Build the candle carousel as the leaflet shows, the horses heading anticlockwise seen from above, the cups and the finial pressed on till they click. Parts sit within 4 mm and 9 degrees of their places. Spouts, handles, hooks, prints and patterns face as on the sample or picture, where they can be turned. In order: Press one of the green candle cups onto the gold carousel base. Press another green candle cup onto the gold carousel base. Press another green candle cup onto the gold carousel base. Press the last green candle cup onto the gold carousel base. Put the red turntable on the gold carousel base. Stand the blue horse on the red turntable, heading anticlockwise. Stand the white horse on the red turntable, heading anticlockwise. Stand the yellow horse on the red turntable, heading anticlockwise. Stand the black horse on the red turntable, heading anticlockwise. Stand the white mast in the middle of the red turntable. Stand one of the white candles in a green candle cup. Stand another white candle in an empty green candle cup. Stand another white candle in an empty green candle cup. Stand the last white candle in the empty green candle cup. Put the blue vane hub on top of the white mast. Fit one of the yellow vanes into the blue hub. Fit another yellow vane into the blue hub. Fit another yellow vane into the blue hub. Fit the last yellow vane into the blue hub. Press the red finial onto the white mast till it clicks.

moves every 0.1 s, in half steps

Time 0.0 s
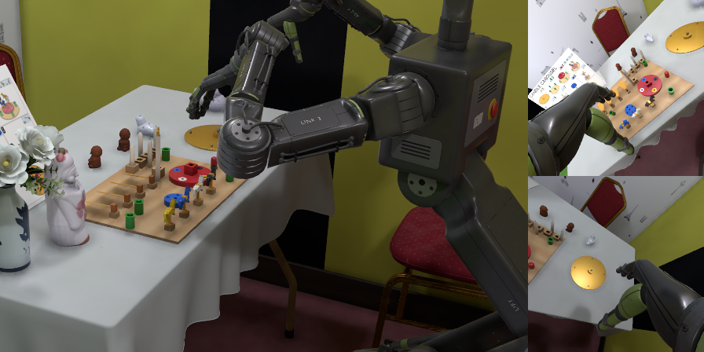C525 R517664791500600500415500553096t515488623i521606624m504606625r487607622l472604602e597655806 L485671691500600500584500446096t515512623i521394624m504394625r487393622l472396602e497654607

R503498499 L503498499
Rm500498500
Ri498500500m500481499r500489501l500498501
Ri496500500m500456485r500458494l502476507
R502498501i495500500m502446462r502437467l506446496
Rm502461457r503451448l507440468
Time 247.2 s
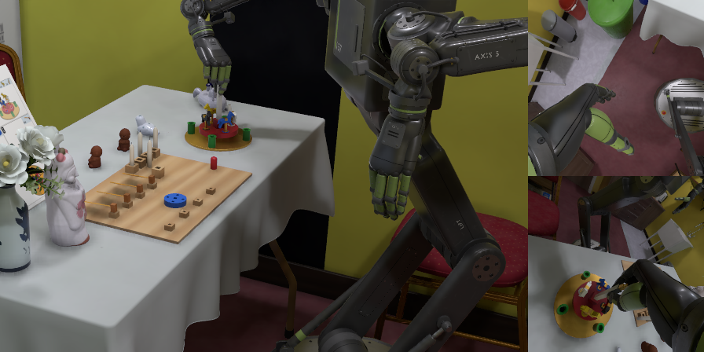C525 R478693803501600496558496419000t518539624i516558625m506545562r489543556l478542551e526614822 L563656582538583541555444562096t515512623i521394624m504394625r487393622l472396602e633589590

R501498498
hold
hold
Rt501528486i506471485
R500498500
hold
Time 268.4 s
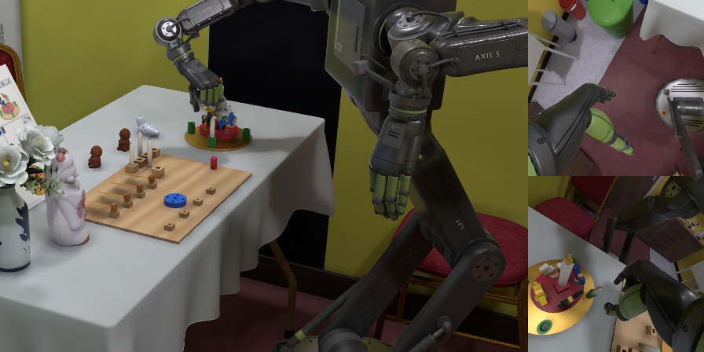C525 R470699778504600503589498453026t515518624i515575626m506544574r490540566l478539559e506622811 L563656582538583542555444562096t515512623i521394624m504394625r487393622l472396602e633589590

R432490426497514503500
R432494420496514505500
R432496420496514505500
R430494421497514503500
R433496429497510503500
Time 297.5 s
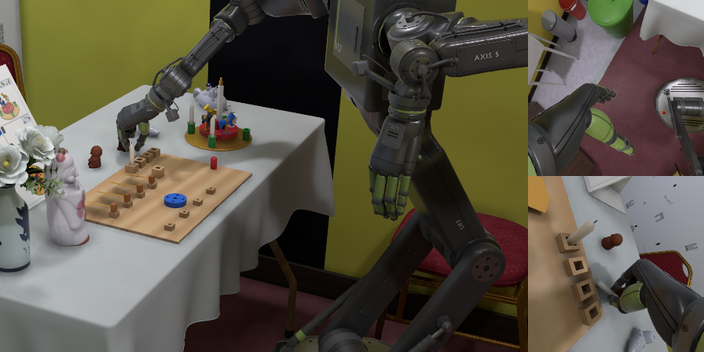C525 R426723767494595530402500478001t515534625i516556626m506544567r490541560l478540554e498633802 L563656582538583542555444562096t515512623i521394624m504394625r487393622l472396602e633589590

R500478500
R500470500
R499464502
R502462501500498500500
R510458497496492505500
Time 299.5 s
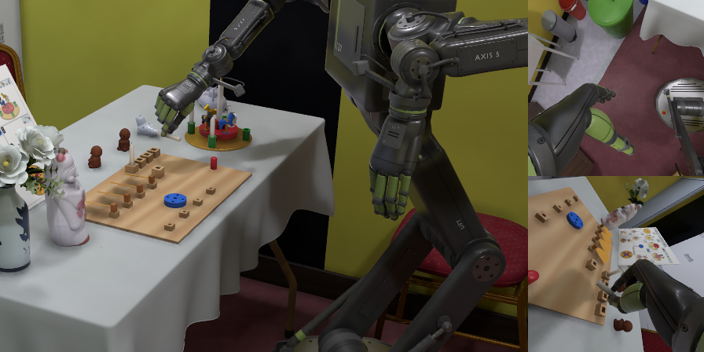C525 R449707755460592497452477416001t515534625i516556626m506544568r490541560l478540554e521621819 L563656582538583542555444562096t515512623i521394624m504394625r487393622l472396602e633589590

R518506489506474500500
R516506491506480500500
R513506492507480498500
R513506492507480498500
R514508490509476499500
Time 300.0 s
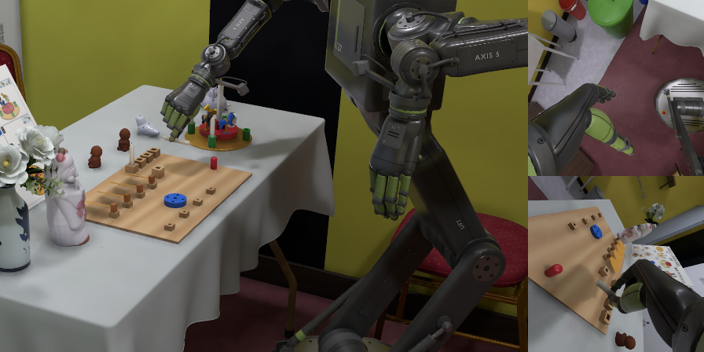C525 R454709752462592494474483405001t515534625i516556626m506544568r490541560l478540554e519620819 L563656582538583542555444562096t515512623i521394624m504394625r487393622l472396602e633589590

R518512489511472498500
R519514487512470496500
R519518487512470496500
R518526489513472494500
R516530491513476494500
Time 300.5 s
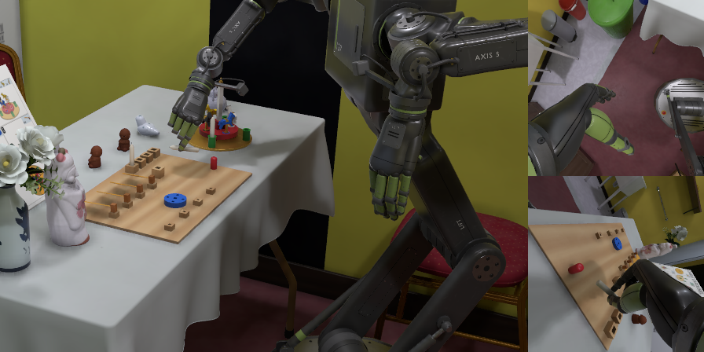C525 R460714749466594494501494400001t515534625i516556626m506544568r490541560l478540554e515622817 L563656582538583542555444562096t515512623i521394624m504394625r487393622l472396602e633589590

R511530493510484495500
R504526495506490496500
R501516498503496497500
R500506500
hold
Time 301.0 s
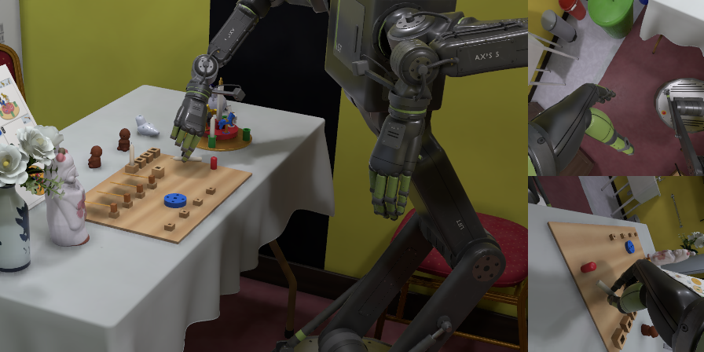C525 R461719748470595497509499400001t515534625i516556626m506544568r490541560l478540554e511624814 L563656582538583542555444562096t515512623i521394624m504394625r487393622l472396602e633589590

hold
hold
R499504497
R499508497
R499510497
R499508497
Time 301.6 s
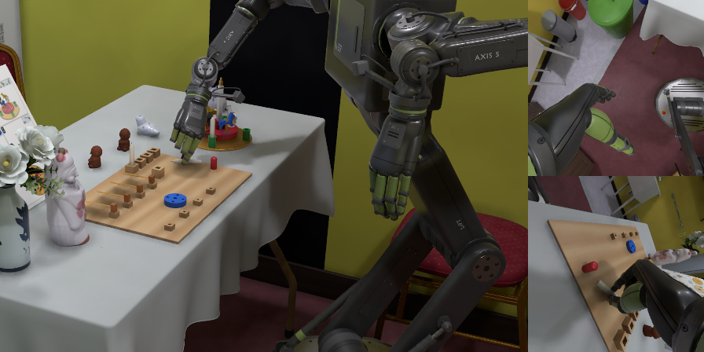C525 R461721748470595497509499400001t515534625i516556626m506544568r490541560l478540554e510625813 L563656582538583542555444562096t515512623i521394624m504394625r487393622l472396602e633589590

R498506499
R498506499
R500506500
R500504500
R500504500
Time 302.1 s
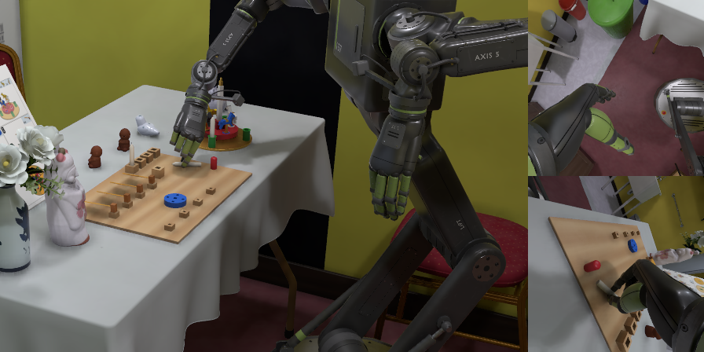C525 R461723748470595497509499400001t515534625i516556626m506544568r490541560l478540554e509626813 L563656582538583542555444562096t515512623i521394624m504394625r487393622l472396602e633589590

hold
R500498500
hold
hold
hold
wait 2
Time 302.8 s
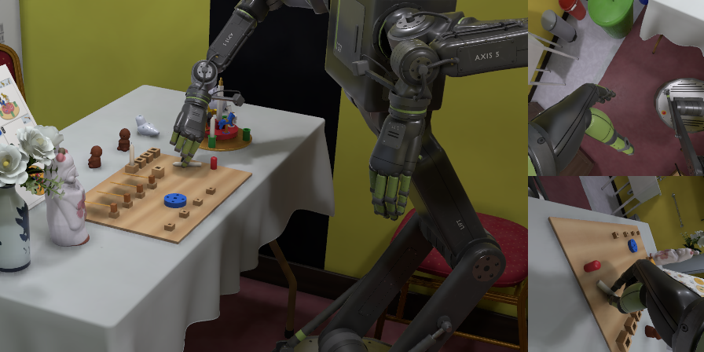C525 R461723748469595497509499400001t515534625i516556626m506544568r490541560l478540554e509626813 L563656582538583542555444562096t515512623i521394624m504394625r487393622l472396602e633589590

Ri501496499
Rt500502499i500498499
Rt500499500i500501500
Rt500497500i500503500
Rt500495500i499505500
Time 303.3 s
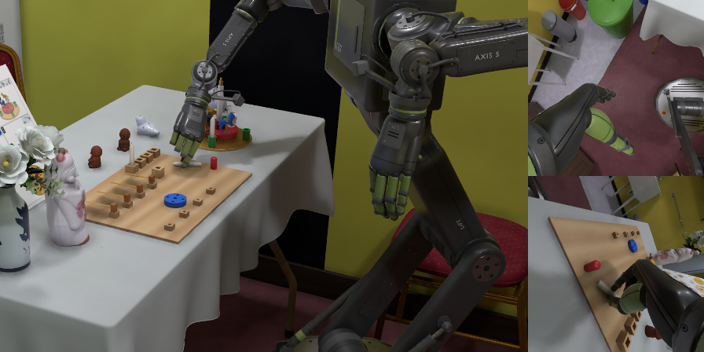C525 R461723748469595497509499400004t515532625i516558626m506544568r490541560l478540554e509626813 L563656582538583542555444562096t515512623i521394624m504394625r487393622l472396602e633589590

Rt500492500i499510499m500500502r500500502l500500502
Rt500496500i499508500m500499504r500499503l501499503
Ri499504500r500498503
Ri500501500m500499503r500499503l501499503
R496498499500500487500m500500502l500500502
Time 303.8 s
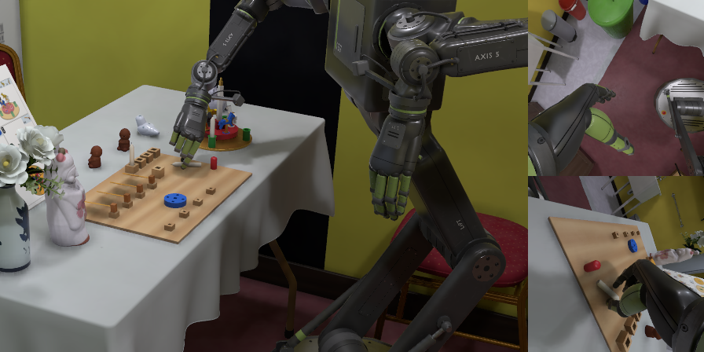C525 R461723748469595497509499400012t515527625i515566626m506543572r490539564l479539558e509626813 L563656582538583542555444562096t515512623i521394624m504394625r487393622l472396602e633589590

R492496499503500473500m500500502
R489494501503500465500r500501501l500500501
R489494501504500463500r500501501
R490496499502500463500
R492498499502500463500
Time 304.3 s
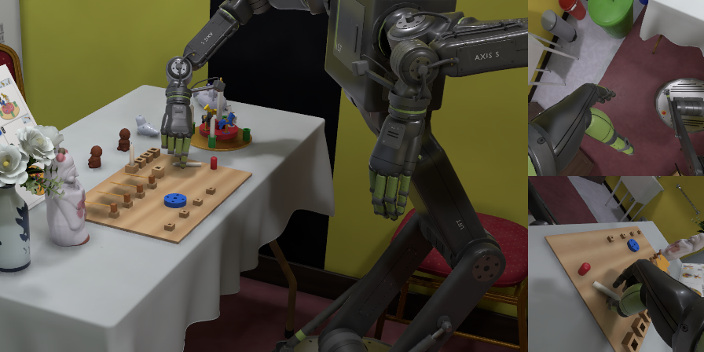C525 R460722748503600499509499400013t515527625i515566626m506543574r490540566l478539559e501627807 L563656582538583542555444562096t515512623i521394624m504394625r487393622l472396602e633589590

R491498501504500463500
R489500501504500463500
R492500499504500463500i500499500
R492500499504500463500
R492502499504500463500
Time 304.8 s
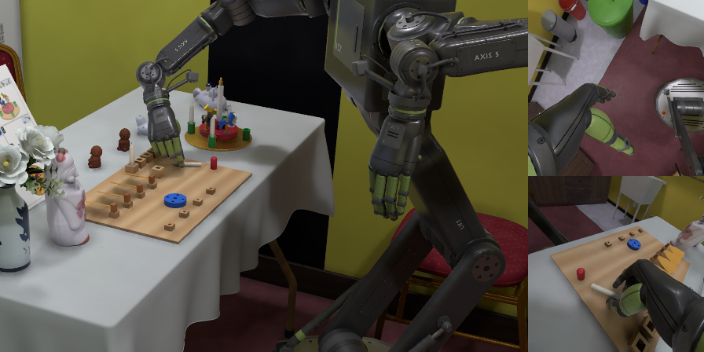C525 R458722748536593503509500400012t515527625i515566626m506543574r490540566l478539559e491632795 L563656582538583542555444562096t515512623i521394624m504394625r487393622l472396602e633589590

R492504499502500463500
R492504499502500463500
R492502499503500465500
R496500501503500478500
hold
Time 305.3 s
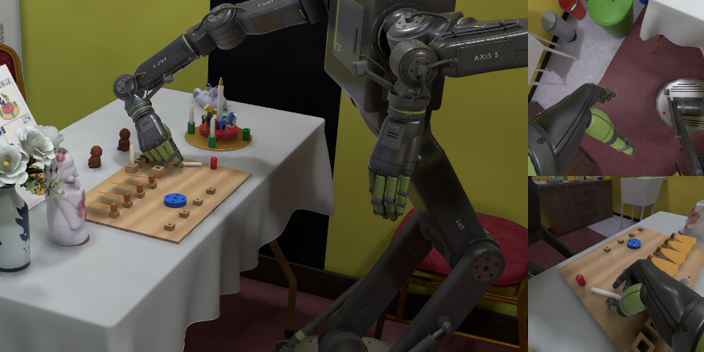C525 R457722747560580505509499400012t515527625i515566626m506543574r490540566l478539559e483643776 L563657582538583542555444562096t515512623i521394624m504394625r487393622l472396602e633589590

R501498504501500498500
R501498503
hold
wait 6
R502500501
R504502501
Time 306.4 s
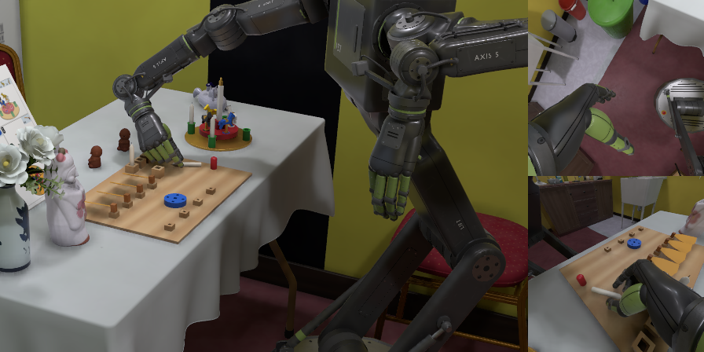C525 R458722747561579505509499400012t515527625i515566626m506543574r490540566l478539559e483643775 L563656582538583542555444562096t515512623i521394624m504394625r487393622l472396602e633589590

R504504501
R501504503
R502504501
R502502501
R502498501
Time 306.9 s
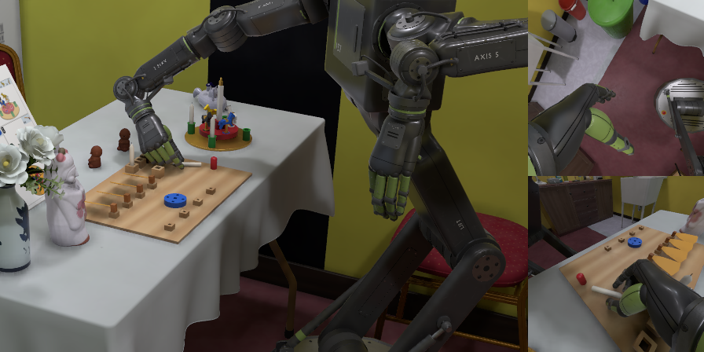C525 R458724748561579505509499400012t515527625i515566626m506543574r490540566l478539559e483644775 L563656582538583542555444562096t515512623i521394624m504394625r487393622l472396602e633589590

Rt500501500
hold
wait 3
Rt500503500i500497500
Rt499505500i500494500
R502500501t499505500i500494500
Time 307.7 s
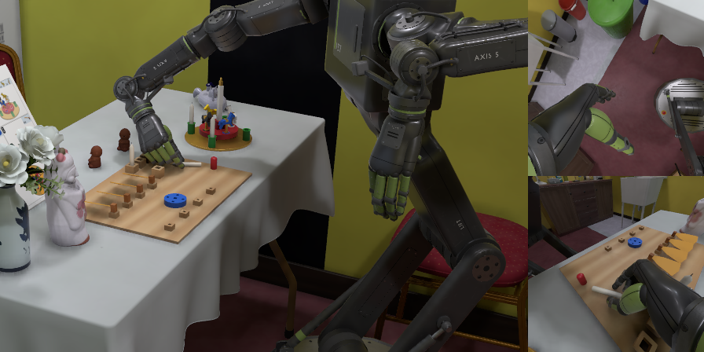C525 R458723748561579505509499400006t515532625i515562626m506543574r490540566l478539559e483644775 L563656582538583542555444562096t515512623i521394624m504394625r487393622l472396602e633589590

Rt500505500i501494500
Rt500505500i501494500
Rt500505500i501494500
Rt500502499i500497499
Rt500507497i501493497m500500499r500500499l501500499
